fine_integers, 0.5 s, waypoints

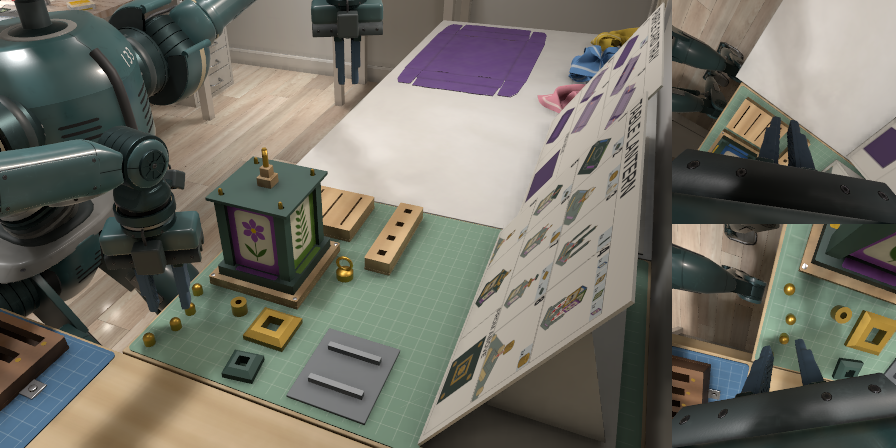R 313 -162 51, 0 0 -100, 87 49 0, 30. L 381 283 202, 0 0 -100, 91 42 0, 11. Base. Camera 761 -589 563, -35 74 -57, 91 41 -3
31317,-16220,5111,15825,27133,-8,3007,38060,28261,20157,-16861,-26472,1,1114,0,0,0

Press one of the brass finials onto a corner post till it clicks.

31315,-16205,2244,15843,27125,5,3007,38051,28269,20169,-16860,-26472,1,1114,-1,-1,0
